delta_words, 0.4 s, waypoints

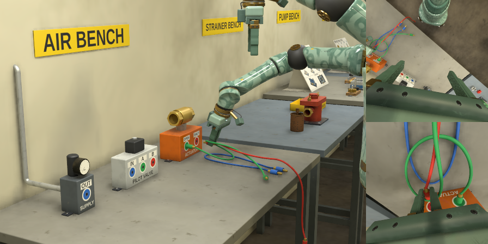R 107 520 1993, -29 94 18, -49 2 -87, 14. L 199 130 1548, 0 100 0, -6 0 -100, 110. Base. Camera 1434, 0 22 98, 100 1 0

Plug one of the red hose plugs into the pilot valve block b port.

R right 27 down 7 near 14 tipnear 6 tipright 11 close 14 L right 0
